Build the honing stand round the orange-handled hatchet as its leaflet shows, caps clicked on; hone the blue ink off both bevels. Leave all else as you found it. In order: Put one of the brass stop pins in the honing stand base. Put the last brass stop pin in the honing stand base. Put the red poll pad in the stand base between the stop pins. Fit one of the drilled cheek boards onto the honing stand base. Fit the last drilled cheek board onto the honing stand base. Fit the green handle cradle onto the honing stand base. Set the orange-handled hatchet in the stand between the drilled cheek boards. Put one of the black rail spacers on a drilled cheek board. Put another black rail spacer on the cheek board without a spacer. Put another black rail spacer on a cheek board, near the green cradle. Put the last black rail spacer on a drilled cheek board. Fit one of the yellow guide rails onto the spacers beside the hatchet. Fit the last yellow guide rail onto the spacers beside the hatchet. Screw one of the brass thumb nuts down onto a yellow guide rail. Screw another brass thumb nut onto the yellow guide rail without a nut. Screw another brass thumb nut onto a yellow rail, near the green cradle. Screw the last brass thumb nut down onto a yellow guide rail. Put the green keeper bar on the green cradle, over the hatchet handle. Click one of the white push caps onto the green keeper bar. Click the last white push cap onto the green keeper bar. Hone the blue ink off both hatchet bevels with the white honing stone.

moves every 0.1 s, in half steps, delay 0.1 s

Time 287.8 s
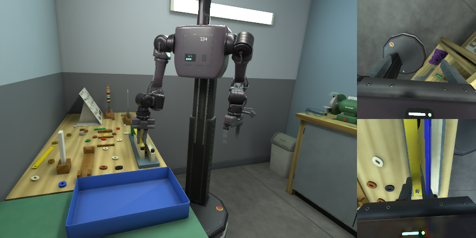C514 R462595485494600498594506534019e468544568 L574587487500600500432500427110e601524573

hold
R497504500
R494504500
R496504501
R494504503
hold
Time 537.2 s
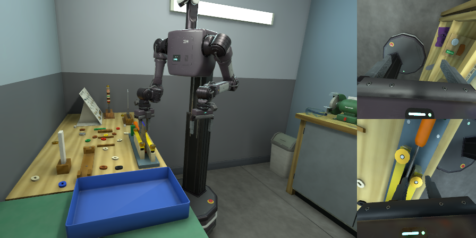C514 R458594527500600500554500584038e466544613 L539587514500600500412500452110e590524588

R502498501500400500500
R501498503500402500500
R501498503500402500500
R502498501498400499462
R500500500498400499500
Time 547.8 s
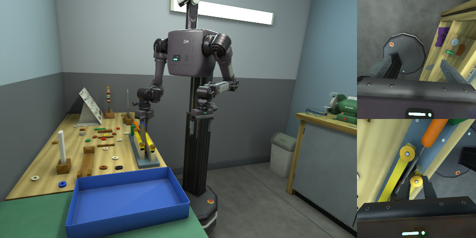C514 R458594527500600500571500571027e465544611 L539587514500600500412500452110e590524587

R498498504500556500500
R500498504500510500500
R500498504500458500500
R500498504500418500500
R500498504500402500500
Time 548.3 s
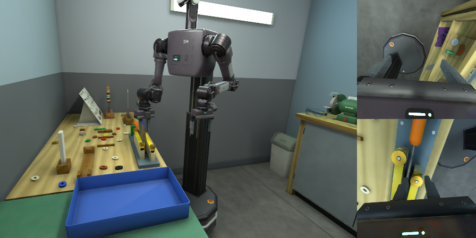C514 R458594527500600500559500581038e465544612 L538587514500600500412500452110e590524587

R501498503500398500500
R502498501500400500500
R502500501500402500500
R502500501498402499500
R502498501498400499462
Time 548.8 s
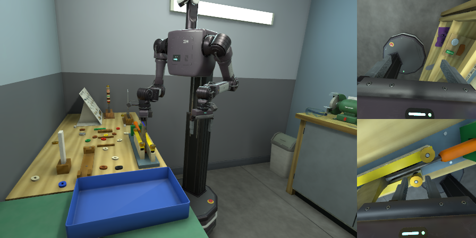C514 R458594527500600500477500597038e469544615 L538587514500600501412500452110e590524587

R501498503500400500500
R501500503500408500500
R499500502500444500500
hold
hold
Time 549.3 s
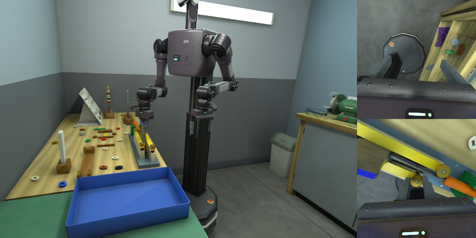C514 R458594527501600500423500564025e472545616 L539587514500600500412500452110e590524587

hold
hold
R500498500500542500500
R500498500500584500500
R499498502500598500500
R499498502500600500500
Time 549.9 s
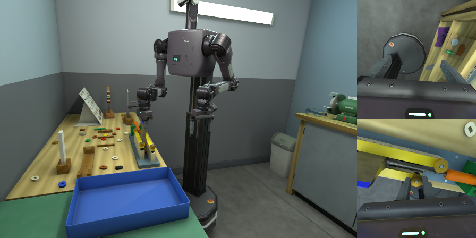C514 R458594527501600500464500593025e470545615 L539587514500600500412500452110e590524587

R499498502500600500500
R499498502500600500500
R499498502500598500500
R499498502500598500500
R498498504500600500500
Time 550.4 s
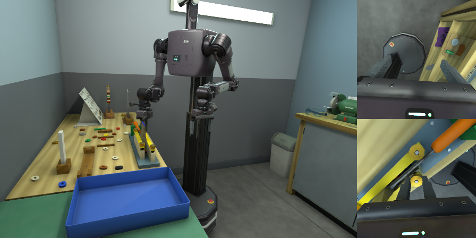C514 R458594527500600500547500588025e466544612 L539587514500600500412500452110e590524587

R498498504500592500513
R498498504500556500500
R500498504500510500500
R500498504500458500500
R501498503500418500500
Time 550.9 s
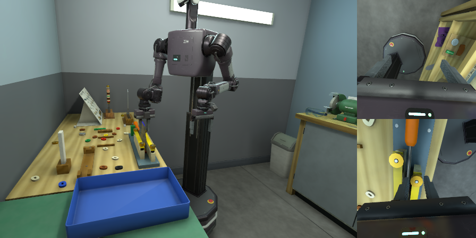C514 R458594527500600500582500557038e464544611 L539587514500600500412500452110e590524587

R502498501500402500500
R502498501500400500500
R501500503500402500500
R501500503500402500500
R502498501500400500500
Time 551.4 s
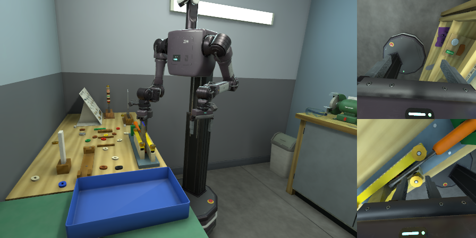C514 R458594527500600500495500600038e468544615 L538587514500600500412500452110e590524587

R500498500498400499462
R502500501498402499500
R501500503500408500500
R499498502500444500500
R499498502500482500500
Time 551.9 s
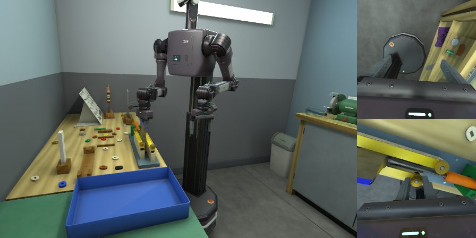C514 R458594527501600500425501566026e472545616 L539587514500600500412500452110e590524587

hold
hold
hold
hold
R500498500499542502500
R500498500499584502500
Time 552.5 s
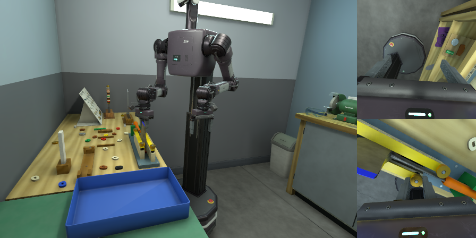C514 R458594527500600500431500573026e471545616 L539587514500600500412500452110e590524587

R501498503500600500500
R501498503500600500500
R501498503500598500500
R501498503500600500500
R501498503500602500500
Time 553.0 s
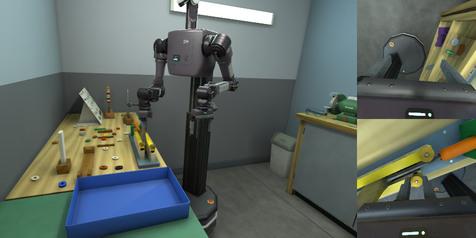C514 R458594527500600500527500596026e467544614 L539587514500600500412500452110e590524587

R499498502500598500500
R501498503500478500500
hold
hold
hold
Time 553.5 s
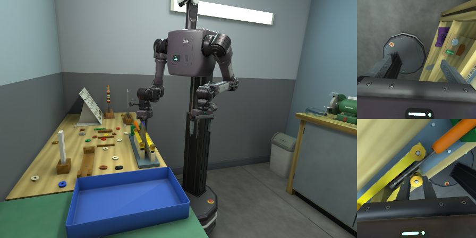C514 R458594527500600500527500596026e467544614 L538587514500600500412500452110e590524587

hold
R501500503500512500500
R501500503500522500500
R501500503500532500500
R501500503500538500500
R498500504500538500500
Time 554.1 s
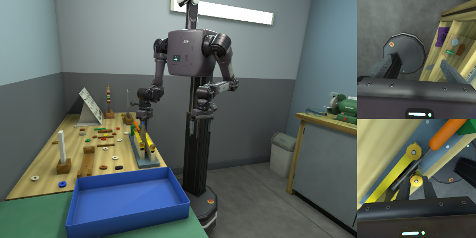C514 R459594527500600500545500590027e466544613 L539587514500600500412500452110e590524587

R498500504500536500513
R501500503500530500500
R501500503500522500500
hold
R499494502500504500500
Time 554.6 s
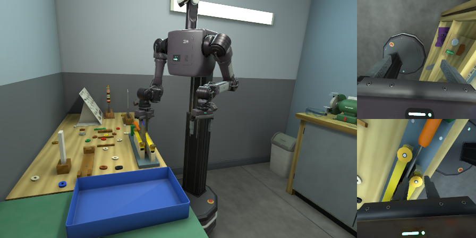C514 R458594527500600500564500577040e465544612 L538587514500600500412500452110e590524587

R499478502
R494462503
R478470511500494500500
R459484519500488500500
R435494530500482500500
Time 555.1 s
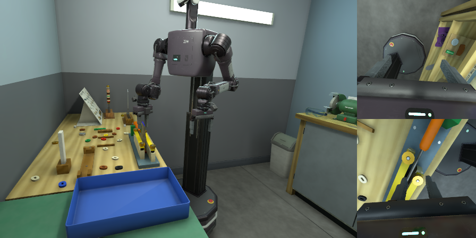C514 R451588530500600500559500581040e461543614 L538587514500600500412500452110e590524587

R415498537500478500500
R405500541500476500500
R402500542500474500500
R402500542500474500500
R404500543502474501500
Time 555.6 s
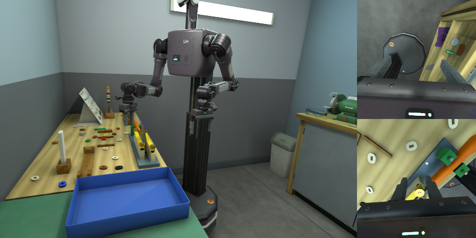C514 R427588539501600500541500591040e463544618 L538587514500600500412500452110e590524587

R403500544501474503500
R405502545499474502500
R409508550500472500500
R410512552500470500500
R412518556499470502500
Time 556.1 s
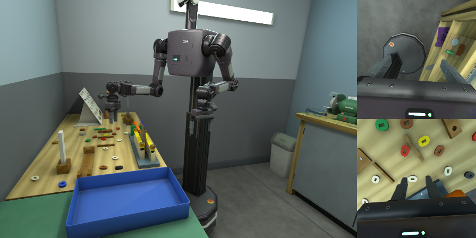C514 R401590552501600500515500599040e463544615 L538587514500600500412500452110e590524587

R414522557501468503500
R417524561501468503500
R419526562500468500500
R419526562500468500500
R421524561501468503500
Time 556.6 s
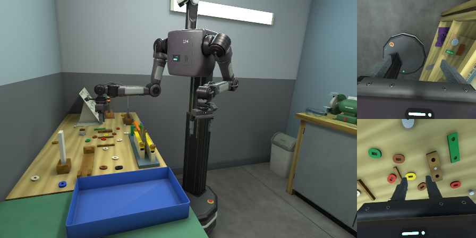C514 R378597569501600500484500599040e457542610 L538587514500600500412500452110e590524588

R432522557501470503500
R448516557500474500500
R473510565500484500500
R496504570
R511500566
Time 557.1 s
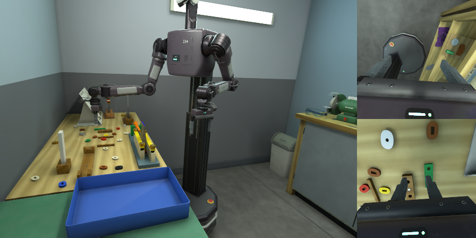C514 R366602586501600500466500594040e453541611 L538587514500600500412500452110e590524588

R514496552
R509498530
hold
hold
hold
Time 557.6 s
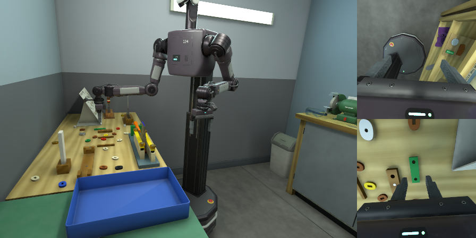C514 R367602593500600500466500594040e455542613 L538587514500600500412500452110e590524587

hold
R504496500
R505496498
hold
hold
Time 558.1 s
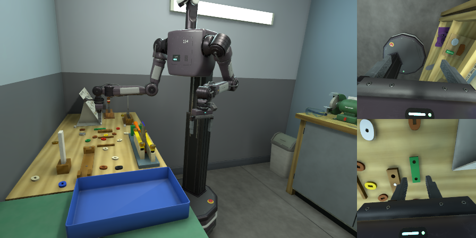C514 R368602593500600500466500594040e456542613 L538587514500600500412500452110e590524587

hold
R501518498
R500538496499498502500
R500540496
R500534496
R501528498
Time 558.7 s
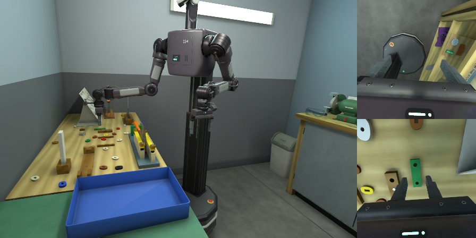C514 R367609592500600500465500594040e455542612 L538587514500600500412500452110e590524587

R502524501
R504522502
R502520501
R502512501
hold
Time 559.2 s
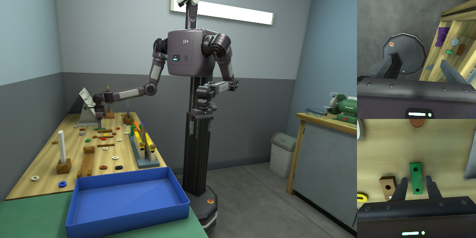C514 R367616592500600500465500594040e453542612 L538587514500600500412500452110e590524588

hold
R503496499500500500460
hold
hold
hold
hold
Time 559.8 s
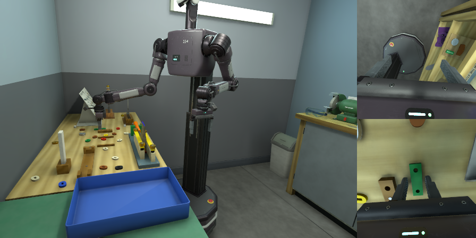C514 R367616592500600500465500594024e454542612 L538587514500600500412500452110e590524587

hold
hold
hold
R503474499
R504452497
R512454486
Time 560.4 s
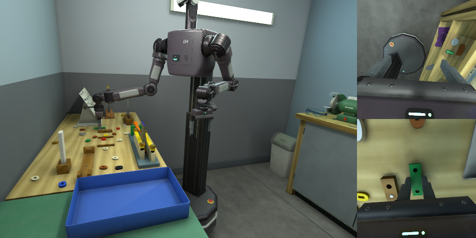C514 R367610591500600500466500594023e455542612 L538587514500600500412500452110e590524587

R520470470
R532486447
R544496428
R550498416
R552498412
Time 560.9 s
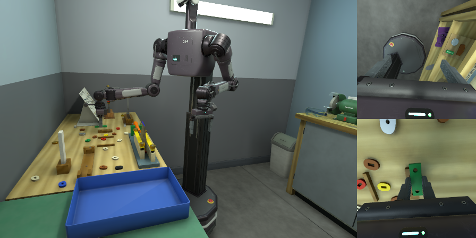C514 R376607576500600500465500594023e459543611 L538587514500600500412500452110e590524587

R557496412
R557492415
R564486420
R570478426
R574468435
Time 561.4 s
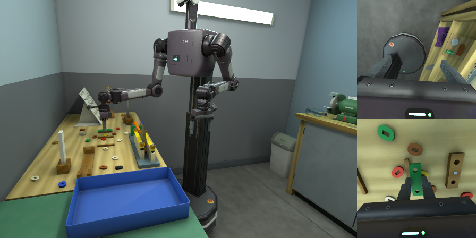C514 R393605553500600500466500594023e463543609 L538587514500600500412500452110e590524587

R577460447
R576456458
R574454466
R576456479
R579458491500502500500
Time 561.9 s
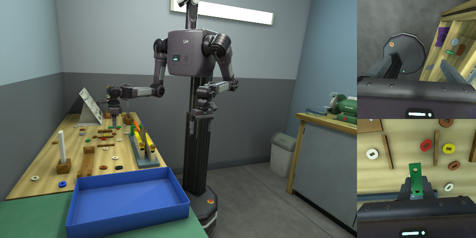C514 R416592541499600500466500594023e466544614 L538587514500600500412500452110e590524587

R578468518
R572478544
R563488566
R555496576
R542500567
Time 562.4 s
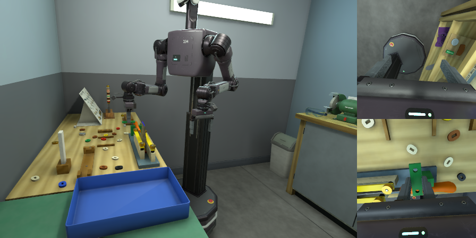C514 R433588554499600500466500594023e473543633 L538587514500600500412500452110e590524587

R529500549
R515500523
R505498507
hold
hold
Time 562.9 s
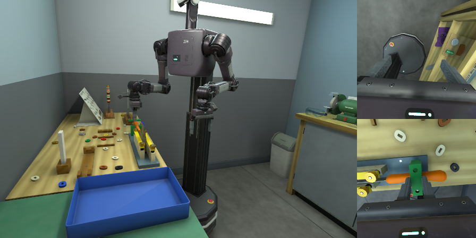C514 R437588560499600500466500594023e476541640 L538587514500600500412500452110e590524587

hold
hold
R501500503
R499502502
hold
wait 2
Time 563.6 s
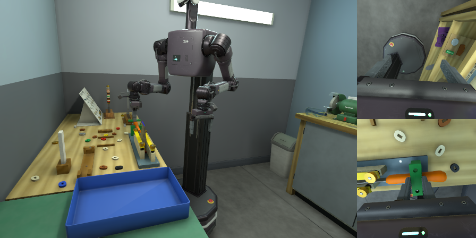C514 R436588560499600500466500594023e476541639 L538587514500600500412500452110e590524587

R503500504
R507502504
R511504506
R511504506
R512504504498500499500
R512504504
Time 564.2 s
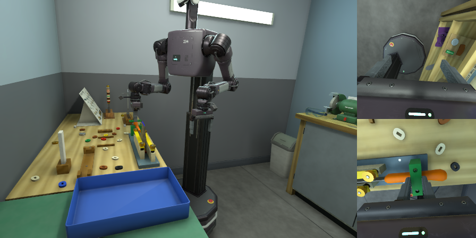C514 R438589561499600500466500594023e478541641 L538587514500600500412500452110e590524587

R512504504
R509506505
R505508503
R502510501
R502510501
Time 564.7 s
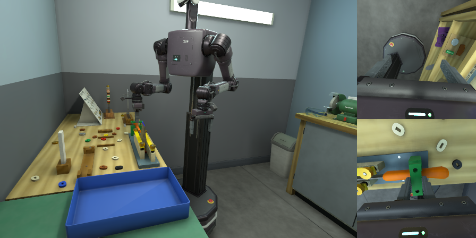C514 R440591562500600499466500594023e479540642 L538587514500600500412500452110e590524587

R501510503
R501510503
R502510501
R502510501
R502510501
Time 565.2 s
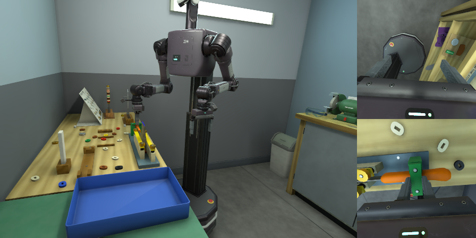C514 R440594562500600500466500594023e480540641 L538587514500600500412500452110e590524587

R501510503
R501506503
hold
hold
R500500500
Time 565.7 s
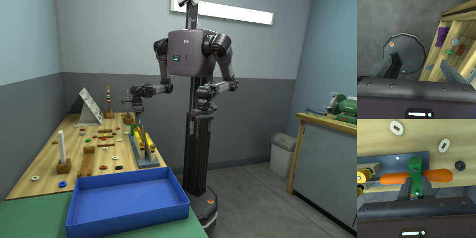C514 R440595562500600499466500594023e481540641 L539587514500600500412500452110e590524587

hold
hold
R501500503
R501500503500500500510
hold
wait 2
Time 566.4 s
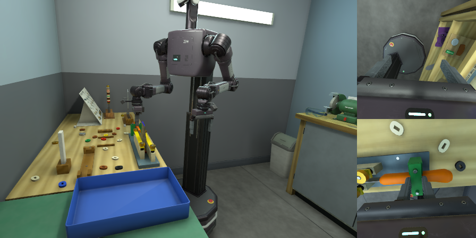C514 R440596562500600500466500594033e481541641 L538587514500600500412500452110e590524587

hold
hold
R502498501
R499484502
R496466503
R481464506500506500500
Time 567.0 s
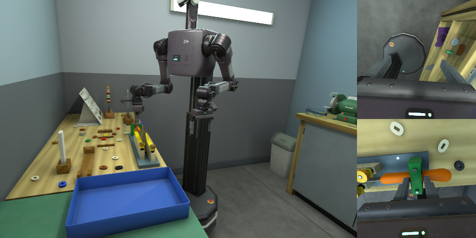C514 R440592562500600500466500594033e479540642 L538587514500600500412500452110e590524587

R463474510499514502500
R435482516500522504500
R411484524501528507500
R398484528500532509500
R393482528498534508500
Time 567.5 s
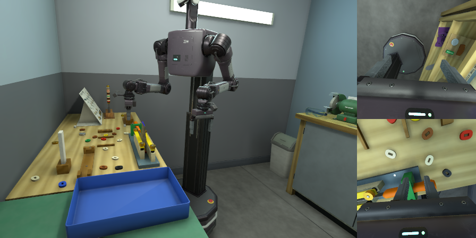C514 R420587567495600500488499599033e475542637 L538587514500600500412500452110e590524587

R393480528498534508500
R395480529500534509500
R395482529502534510500
R395482529503534508500
R394480531503534508500
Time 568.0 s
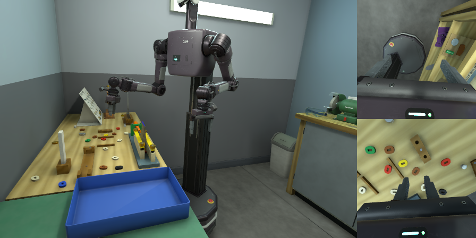C514 R390582574489599503521500598033e463543628 L538587514500600500412500452110e590524587

R394480531503534508500
R397480530503534508500
R397480530502534510500
R397480530504534509500
R397480530505534507500
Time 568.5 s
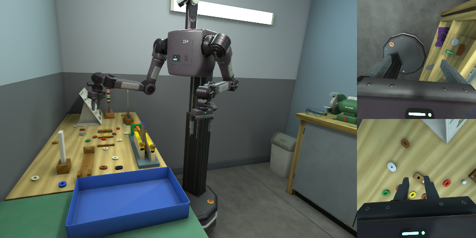C514 R361577582484598510551499586033e444539621 L538587514500600500412500452110e590524588

R397480530505532507500
R399480531505532507500
R399478529505534507500
R402478528505532507500
R416482524505528507500
